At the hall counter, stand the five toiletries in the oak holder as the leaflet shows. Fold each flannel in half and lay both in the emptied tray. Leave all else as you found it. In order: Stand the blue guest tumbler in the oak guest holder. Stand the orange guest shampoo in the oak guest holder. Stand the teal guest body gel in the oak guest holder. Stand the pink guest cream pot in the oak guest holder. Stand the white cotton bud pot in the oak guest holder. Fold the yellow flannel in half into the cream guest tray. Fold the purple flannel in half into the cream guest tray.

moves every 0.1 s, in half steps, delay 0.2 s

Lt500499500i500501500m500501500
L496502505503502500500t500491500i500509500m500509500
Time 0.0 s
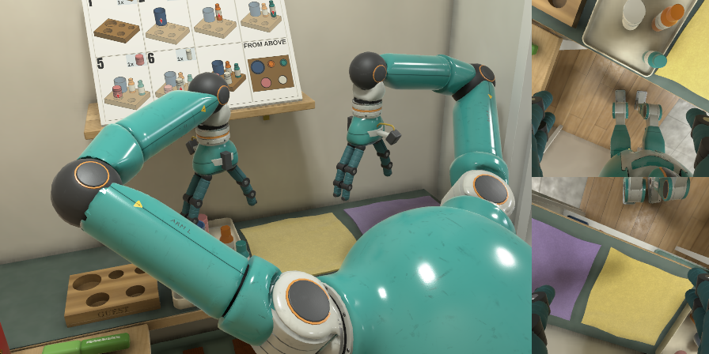C525 R542618503500600499424499435126t500425646i512574647m488574647e607579537 L468617474499600500576501565126t500575645i512426647m488426647e433573410

L492508513504506502500t500488500i500512500m500512500
L485516528510510503500t500489500i500511500m500511500
L478526545516516506500t500491500i500511500m500511500
L470532555520522508500t500493500i500511500m500511500
L468536562520524508500t500494500i500511500m500511500
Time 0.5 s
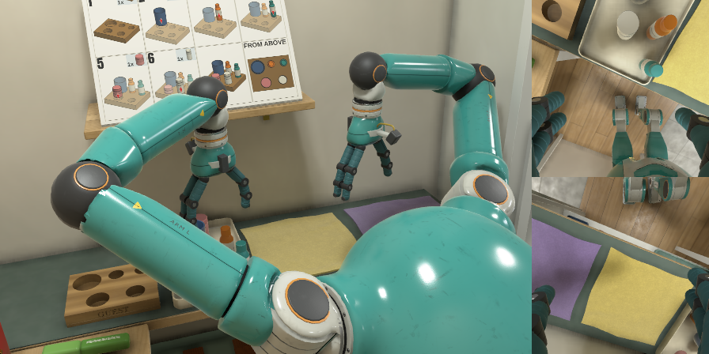C525 R542618503500600499424499435126t500425646i512574647m488574647e607579537 L465620480497600507581498559105t500562646i512440647m488440647e432575411

L465536564521524509500t500494500i500511500m500511500e490522510
L465536564523524508500t500494500i500504500m500504500e490522507
L465536564523524508500t500493500i500504500m500504500e489526505
L465538564524524510500t500497500i500500499m500500499
L465538564524526510500t500496500i500507500m500507500
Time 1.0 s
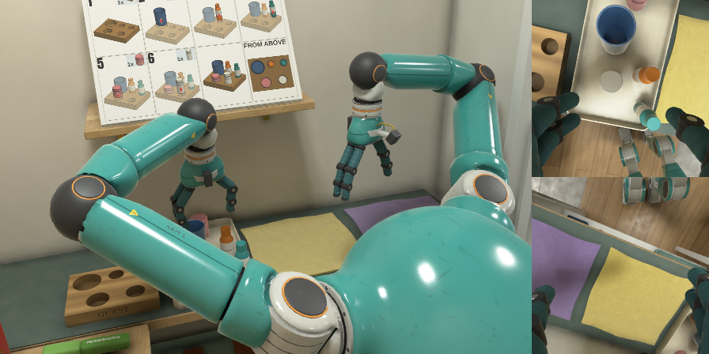C525 R542618503500600499424499435126t500425646i512574647m488574647e607579537 L456629496494597525592496540084t500553646i512452647m488452647e430581413

L465536564523526508500t500499500i500501500m500501500
L465536561523524508500i500502500m500502500
L468534559523522508500t500489500i500507500m500507500
L475526547517516507500t500497500i500499500m500499500
L483518532511512505500
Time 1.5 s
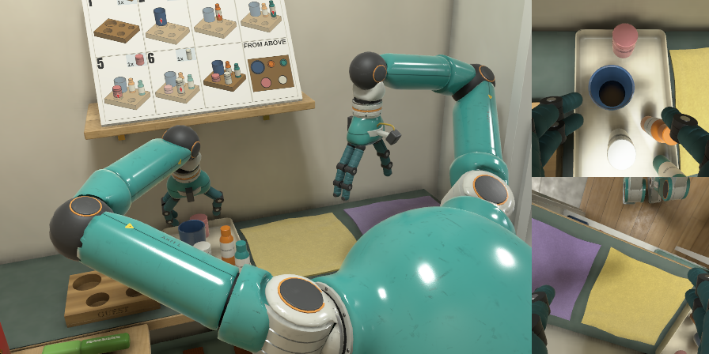C525 R542618503500600499424499435126t500425646i512574647m488574647e607579537 L446639514494589546599498516077t500550646i512455647m488455647e426590416

L492508516507506503500t500503499
hold
L500500500
hold
hold
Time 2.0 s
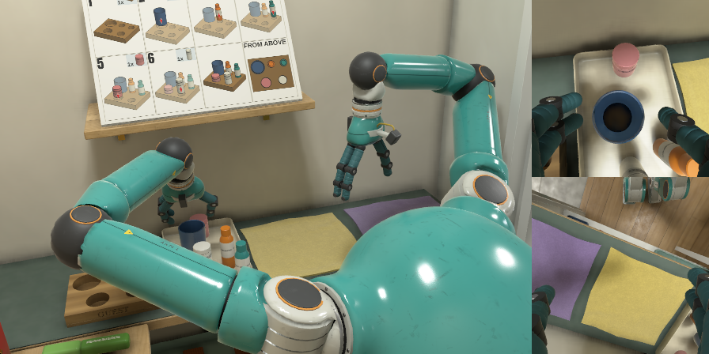C525 R542618503500600499424499435126t500425646i512574647m488574647e607579537 L443642520495585553600500509075t500547645i512455647m488455647e425595417

L499506498
L499516498e499502498
L497532500e498506501
L498546501e496514501
L500548500
L500536500
L502520499
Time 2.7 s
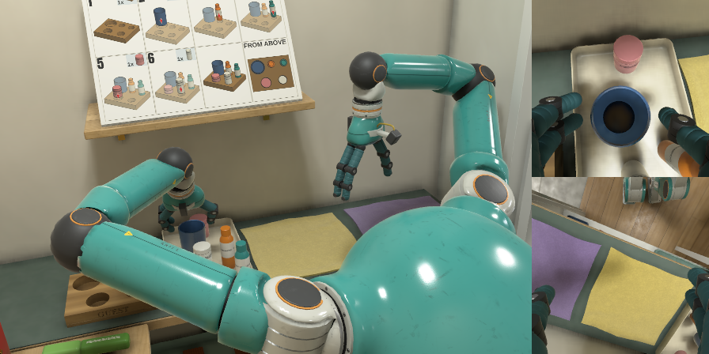C525 R542618503500600499424499435126t500425646i512574647m488574647e607579537 L443649520495585553600500509075t500547645i512454647m488454647e425597417

L502508499
hold
hold
Lt500499500i500501500m500501500
Lt500494500i500505500m500505500
hold
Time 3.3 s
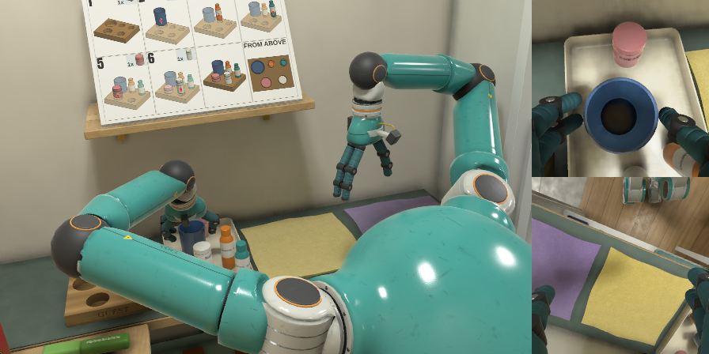C525 R542618503500600499424499435126t500425646i512574647m488574647e607579537 L443654520495585553600500509075t500547645i512455647m488455647e424599418

Lt500495500i500505500m500505500
Lt500495500i500505500m500505500
Lt500495500i500505500m500505500
Lt500495500i500505500m500505500
Lt500501500i500505500m500505500
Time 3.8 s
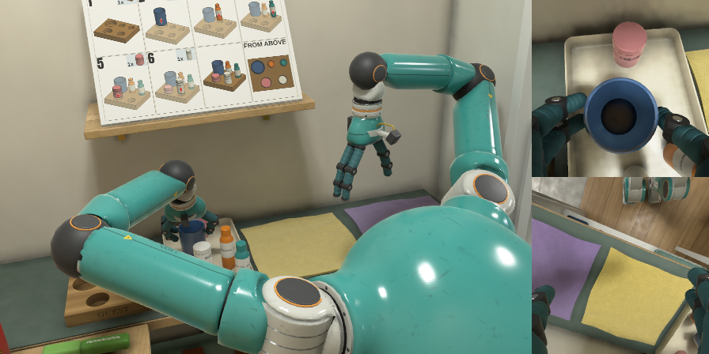C525 R542618503500600499424499435126t500425646i512574647m488574647e607579537 L443654520495585553600500509062t500540645i512461647m488461647e424599417

Lt500499500i500501500m500501500
Lt500494499i500503499m500503499
Lt500489499i500506499m500505499
Lt500487498i500508499m500508499
hold
L497492500t500488498i500510499m500509499
L493478497
L477462489502502499500
L455450478500506500500
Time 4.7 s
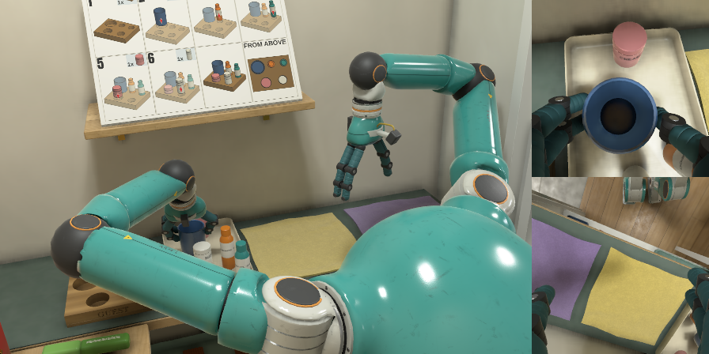C525 R542618503500600499424499435126t500425646i512574647m488574647e607579537 L442653519495585553600500509056t500537645i512463647m488464647e424598417

L437444466500506500500
L426444462500506500500
L418456457500508500500
L414474455500508500500e494498453
L410492453501508502500
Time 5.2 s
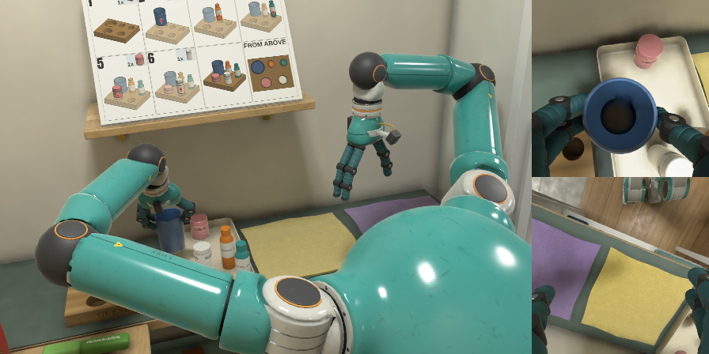C525 R542618503500600499424499435126t500425646i512574647m488574647e607579537 L430641513498585553600500505056t500537645i512464647m488464647e422596408

L409502454501508502500
L409514454500506500500
L412520455500506500500
L414522455500508503500
L418522457500508503500
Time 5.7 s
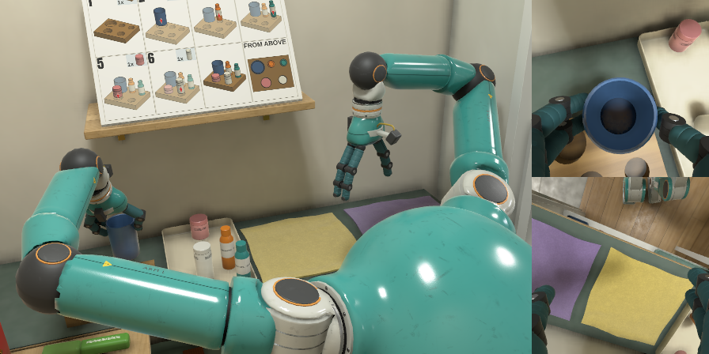C525 R542618503500600499424499435126t500425646i512574647m488574647e607579537 L406639500502585553600500497056t500537645i512464647m488464647e420599396

L438520468500506500500
L462518481
L484512492
hold
L500500500
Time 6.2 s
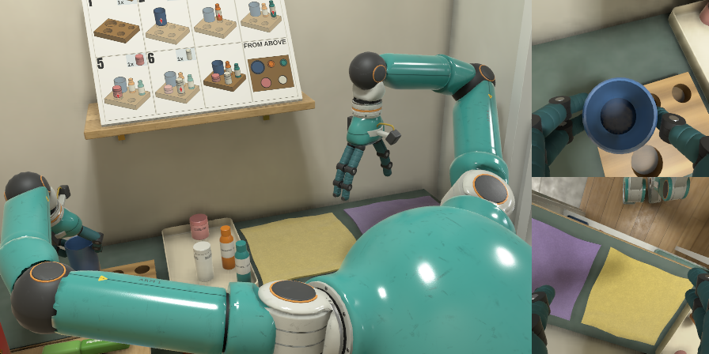C525 R542618503500600499424499435126t500425646i512574647m488574647e607579537 L387645490505585553600500491056t500537645i512464647m488464647e419604394

hold
hold
L502502499
L503506498
L502510496e501496494
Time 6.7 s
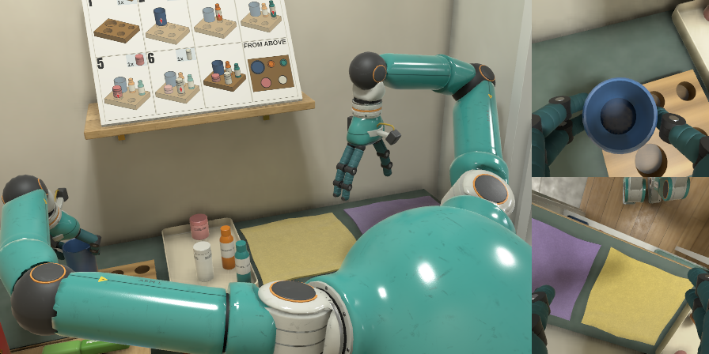C525 R542618503500600499424499435126t500425646i512574647m488574647e607579537 L387646490504585553600500491056t500537645i512464647m488464647e419604393

L500510497
L500508497
L502510499
L500512500
L500512500
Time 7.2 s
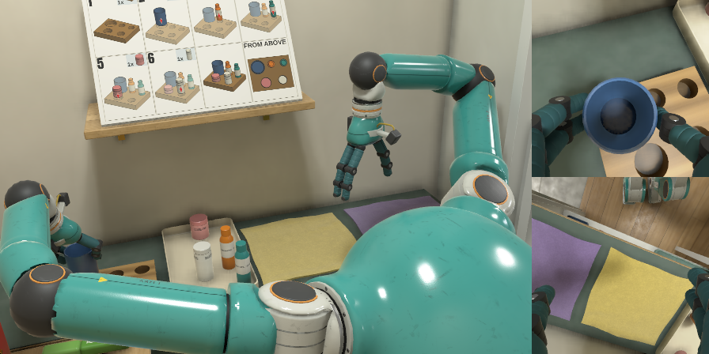C525 R542618503500600499424499435126t500425646i512574647m488574647e607579537 L387649489504585553600500492056t500537645i512464647m488464647e419604392

L500510500
L500510500
L500510500
L500510500
L500510500
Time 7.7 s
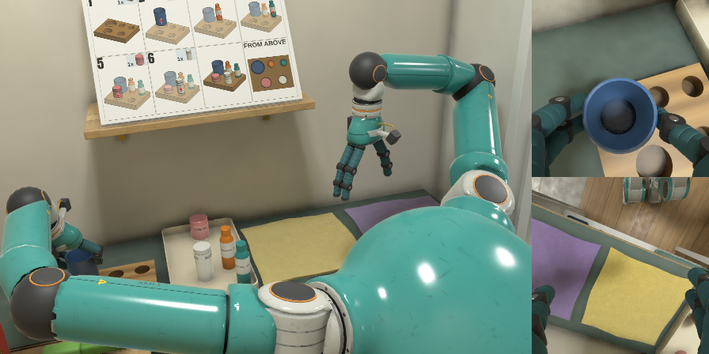C525 R542618503500600499424499435126t500425646i512574647m488574647e607579537 L387652489504585553600500492056t500537645i512464647m488464647e419605392

L500510500
L500510500
L499512498
L500500500500500500500
hold
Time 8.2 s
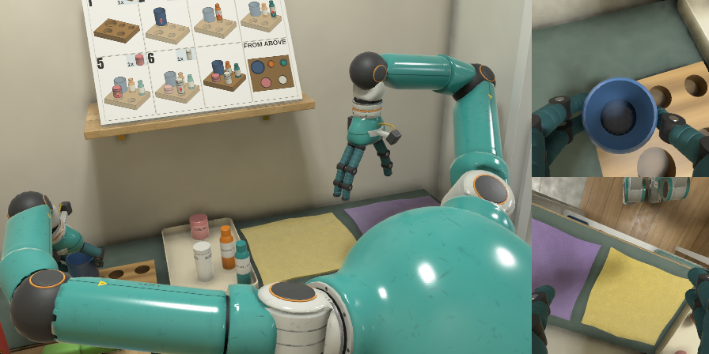C525 R542618503500600499424499435126t500425646i512574647m488574647e607579537 L387654490504584554600501491056t500537645i512463647m488464646e419606392

L500500500
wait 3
Lt500490499i500508499m500508499
Lt500496500i500503500m500503500
Lt500501500i500499500m500499500
Lt500502500i500498500m500498500
Lt500503500i500497500m500497500
Lt500504500i500496500m500496500
Lt500506500i500494500m500494500
hold
hold
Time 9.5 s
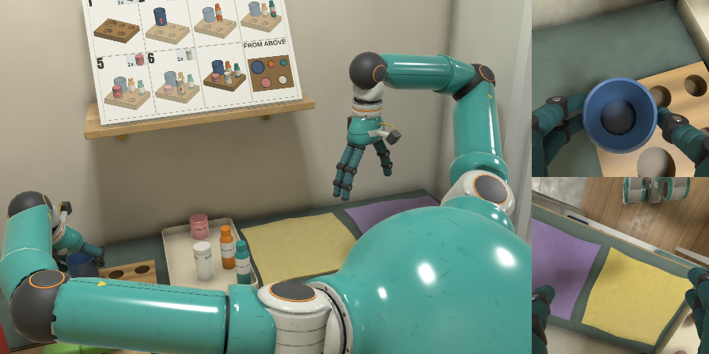C525 R542618503500600499424499435126t500425646i512574647m488574647e607579537 L387653490504584553600501492064t500541645i512460647m488460647e419606392

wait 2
L499498498
hold
L500488500
L501476502
L501452502
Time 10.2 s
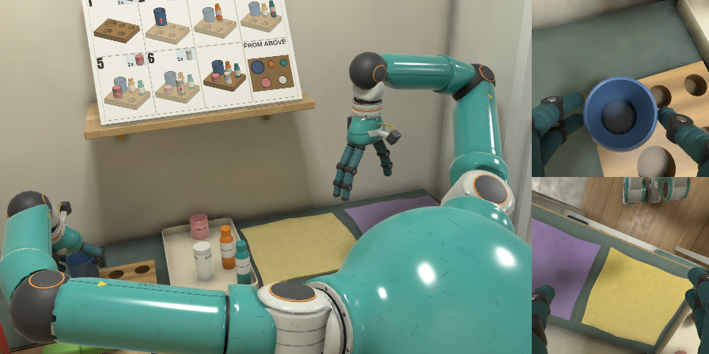C525 R542618503500600499424499435126t500425646i512574647m488574647e607579537 L387652489504584553600500492072t500545645i512456647m488456647e419605392

L506428501500502500500
L529426506502510499500
L556444514505520497500
L578470521508528494500
L592492523510532493500
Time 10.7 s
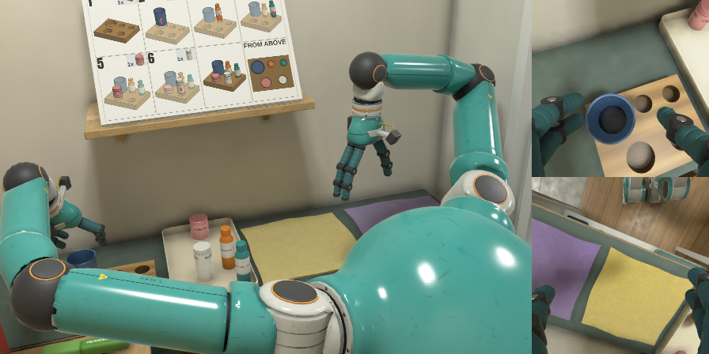C525 R542618503500600499424499435126t500425646i512574647m488574647e607579537 L392638490507584554599500486072t500545645i512456647m488456647e420602393

L595504523510532493500e500500497
L595506523510532493500e500504503
L596506525510532493500e498508511
L596506525510534493500
L595506523510534493500
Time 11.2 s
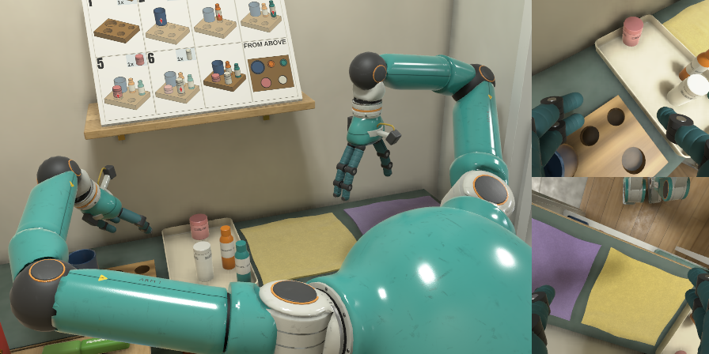C525 R542618503500600499424499435126t500425646i512574647m488574647e607579537 L420636498531577556589497455072t500545645i512456647m488456647e420602394

L596506525511532492500
L596506525511532492500
L595506523510532493500
L591504524510532493500
L585504523510530493500e502516540
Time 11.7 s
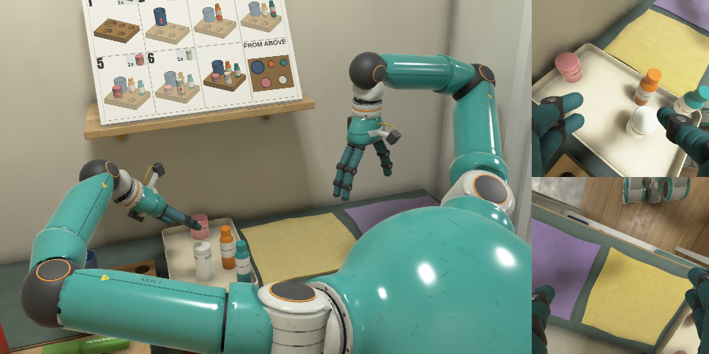C525 R542618503500600499424499435126t500425646i512574647m488574647e607579537 L444638504550570551573497432072t500545645i512456647m488456647e419606399

L564504518507522495500e504508534
L543502512505514497500
L521500505
L506500501502502499500
L500500500
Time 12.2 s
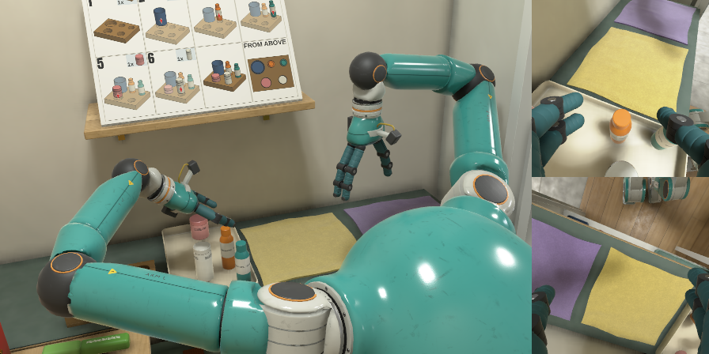C525 R542618503500600499424499435126t500425646i512574647m488574647e607579537 L463638509563565543557499418072t500545645i512456647m488456647e420610409

hold
L500502500t500497500i500502500m500503500
L500510500t500489500i500511500m500511500
L503520500t500488500i500512500m500512500
L503536500t500489500i500512500m500511500
L503550500t500497500i500502500m500502500
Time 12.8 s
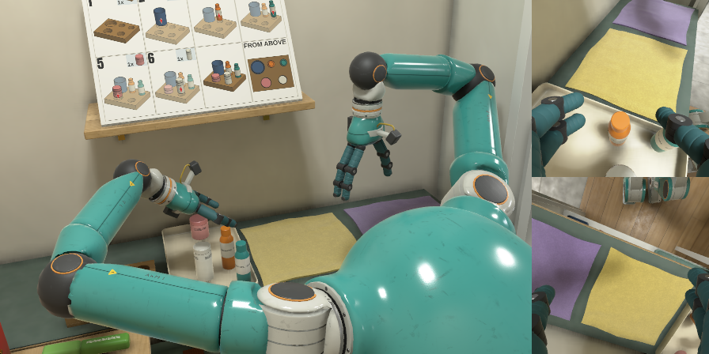C525 R542618503500600499424499435126t500425646i512574647m488574647e607579537 L463639509563564544557499418066t500542645i512458647m488459647e420610409

L501558502t500499500i500502500m500502500
L500556500t500498500i500502500m500502500
L500546500t500493499i500506499m500506499
L500532500t500499500i500501500m500501500e500508500
L500518500t500499500i500501500m500501500
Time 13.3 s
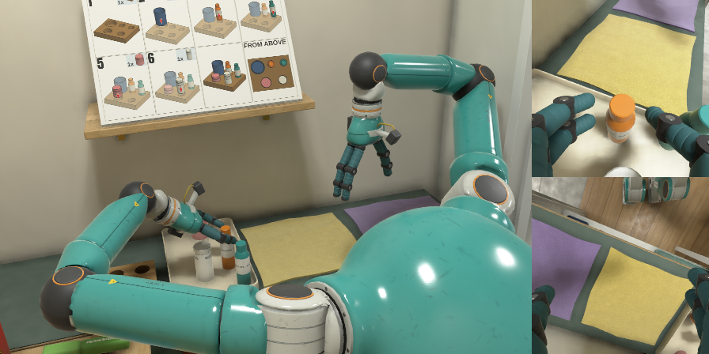C525 R542618503500600499424499435126t500425646i512574647m488574647e607579537 L463654509563564543557499418047t500532646i512468647m488468647e419618409

Lt500502500
Lt500501500
hold
Lt500498500i500503500m500502500
Lt500495500i500505500m500505500
Li500505500
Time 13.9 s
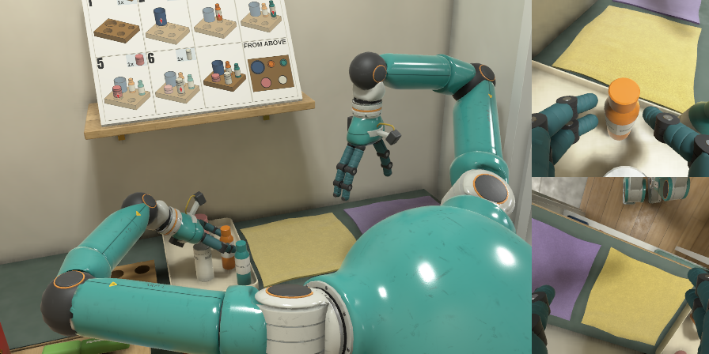C525 R542618503500600499424499435126t500425646i512574647m488574647e607579537 L463657509563564543557499418043t500531645i512470647m488470647e419618409

Lt500496500i500505500m500505500
Lt500496500i500505500m500505500
Lt500496500i500505500m500505500
Lt500496500i500505500m500505500
Lt500501500i500505500m500505500
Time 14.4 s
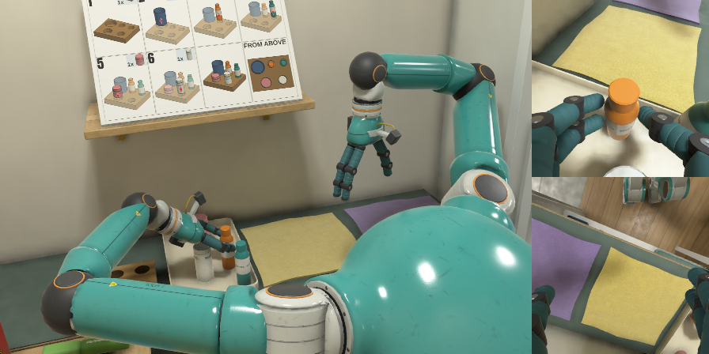C525 R542618503500600499424499435126t500425646i512574647m488574647e607579537 L463657509563564543557499418029t500524645i512478647m488478646e419618409

Lt500499500i500501500m500501500
Lt500495499i500503499m500503499
Lt500489497i500505498m500504498
Lt500488496i500508497m500507497
hold
L498490501500498500500t500489497i500509497m500508498
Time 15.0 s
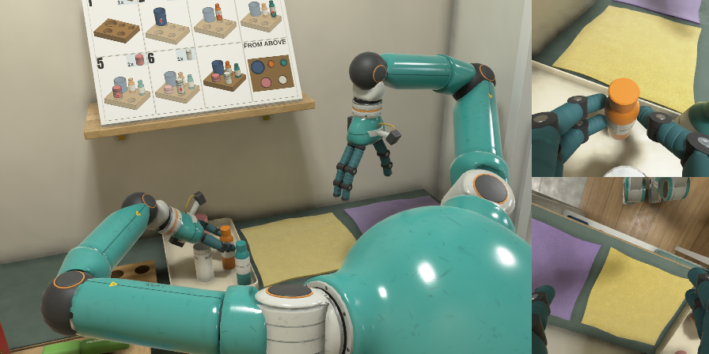C525 R542618503500600499424499435126t500425646i512574647m488574647e607579537 L463657509563564543557499418026t500523645i512479647m488480646e419618409

L494478502500494500500
L483470504500484500500
L476472507500472500500
L470474509500466500500
L467474509500464500500
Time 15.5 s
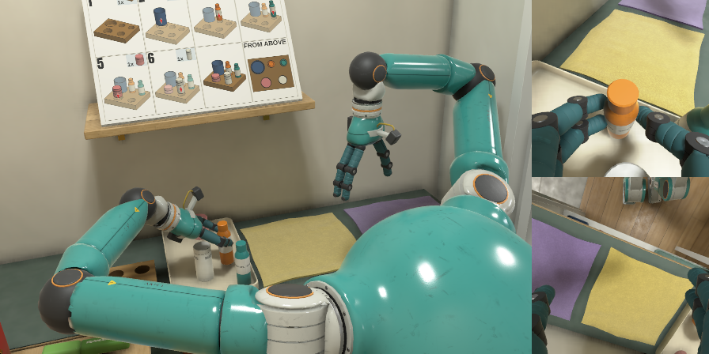C525 R542618503500600499424499435126t500425646i512574647m488574647e607579537 L460652510559564549564499423025t500522645i512480647m488480646e419614406

L467474509500462500500
L468476510500462500500
L468476510500464500500
L469478508500464500500e506460484
L468484503500462500500e507460485
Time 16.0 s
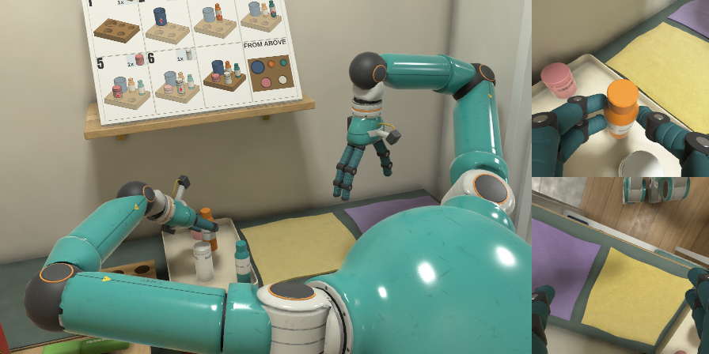C525 R542618503500600499424499435126t500425646i512574647m488574647e607579537 L452646513541564565585500447025t500522645i512480647m488480646e419608401

L470486502500462500500e505472487
L470488499500464500500e505478489
L472490498500464500500
L470494496500462500500
L471496494499462498500
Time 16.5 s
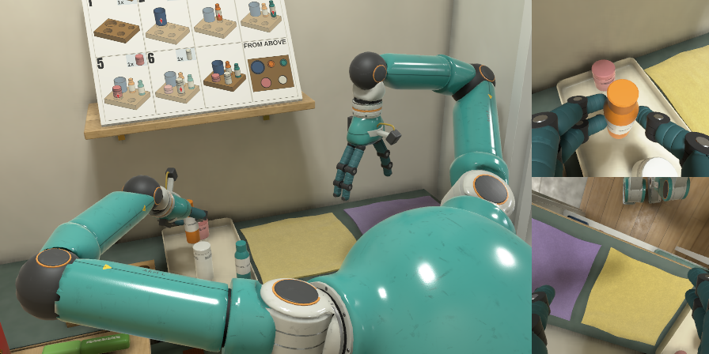C525 R542618503500600499424499435126t500425646i512574647m488574647e607579537 L442641514513564575598500482025t500522645i512480647m488480646e421599396

L471498494499462498500
L470500492500462500500
L471500491500462500500
L471500491500462500500
L473504490500462500500
